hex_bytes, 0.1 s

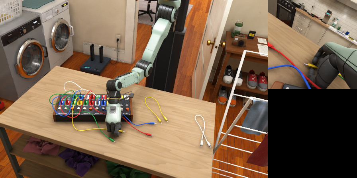R -24 994 905, 15 98 -15, -14 -13 -98, 12, tips 22 34 128, 23 78 131, 8 53 90, -13 49 80. Base. Camera 993, 4 60 80, 100 -6 0

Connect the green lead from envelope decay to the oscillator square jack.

7FD7FF7FC800800800F398008008007F37FC800800800800800800800800800800
